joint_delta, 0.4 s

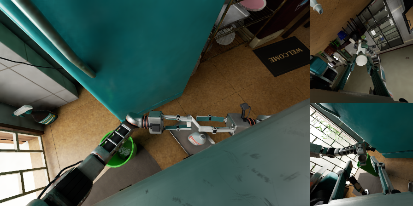R joints 38 75 -72 104 -136 -61 50, 361 -269 451, 46 88 -14, 64 -44 -63, 63. L joints 69 -2 -67 51 -71 82 -17, 389 -214 439, -45 -88 14, 62 -20 76, 33. Torso joints 19. Camera 332 -22 1032, 33 -15 -93, -40 -92 0

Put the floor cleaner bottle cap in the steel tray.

R517477500499482534500495 L500500500501500500501491
